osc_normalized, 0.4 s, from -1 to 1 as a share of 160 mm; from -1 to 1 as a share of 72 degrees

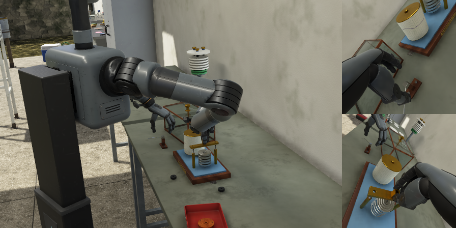R 493 -121 156, 9 12 -99, 72 68 15, 0, tips 16 38 123, 25 61 126, 6 47 122, -14 43 56. L 549 225 91, 0 0 -100, -62 78 0, 64, tips 17 -6 124, 27 -87 125, 6 -87 124, -16 -87 121. Base. Camera -629 -1216 837, 61 71 -34, 74 -67 -6

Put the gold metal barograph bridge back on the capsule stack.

[-0.005, -0.008, -0.049, 0.016, 0.001, -0.001, 1.00, 0.000, 0.000, 0.000, 0.000, 0.000, 0.000, 0.000, 0.000, 0.000, 0.000, 0.000, 0.000, 0.000, 0.000, 0.000, 0.000, 0.000, 0.000, -0.34, 0.000, 0.000, 0.000, 0.000, 0.000, 0.000, 0.000, 0.000, 0.000, 0.000, 0.000, 0.000, 0.000, 0.000, 0.000]
